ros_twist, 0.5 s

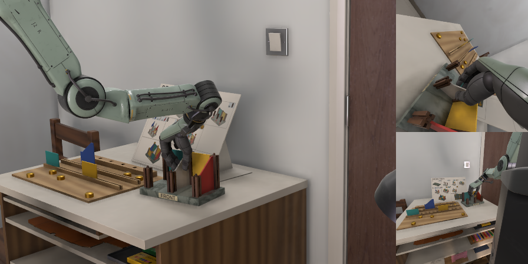R 499 332 92, 14 26 -95, -76 64 6, 13, tips 20 40 149, 31 72 150, 8 72 150, -13 48 79. Base. Camera 451 -1491 581, 6 98 -21, 100 -6 -4

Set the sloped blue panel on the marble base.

twist: {linear: {x: 0.001, y: 0.000, z: 0.046}, angular: {x: 0.00, y: 0.00, z: 0.00}}
gripper: {position: 0.015}
thumb: {thumb_x: 0.000, thumb_y: -0.002, thumb_z: 0.000}
index: {index_x: 0.000, index_y: 0.002, index_z: 0.000}
middle: {middle_x: 0.000, middle_y: 0.002, middle_z: 0.000}
ring: {ring_x: 0.000, ring_y: 0.000, ring_z: 0.002}
cmd_vel: {linear: {x: 0.000, y: 0.000}, angular: {z: 0.000}}
